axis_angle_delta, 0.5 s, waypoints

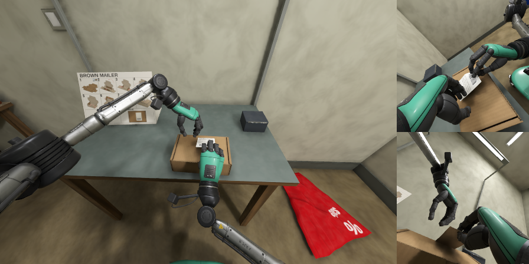R 487 -6 925, 95 2 -30, 30 -12 95, 0, tips 16 42 123, 22 52 125, 4 55 124, -13 50 121, -27 51 109. L 549 59 937, -8 1 -100, -4 100 2, 25, tips 15 -27 124, 21 -67 125, 4 -67 125, -12 -67 121, -27 -69 110. Base. Camera 145 4 1300, 75 4 -66, 4 -100 -1

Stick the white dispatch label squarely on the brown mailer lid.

right position: -0.7 0.0 -2.2; rotation: 0.02 0.99 0.12 9.8; thumb: 0.2 1.0 -0.4; index: -0.1 -0.9 -0.4; middle: 0.0 -0.4 -0.2; ring: 0.0 0.0 0.0
left position: 0.3 -4.7 -1.6; rotation: 0.00 0.03 -1.00 0.5; gripper: 2.5; thumb: 0.0 0.0 0.0; index: 0.0 0.0 0.0; middle: 0.0 0.0 0.0; ring: 0.0 0.0 0.0; little: 0.0 0.0 0.0
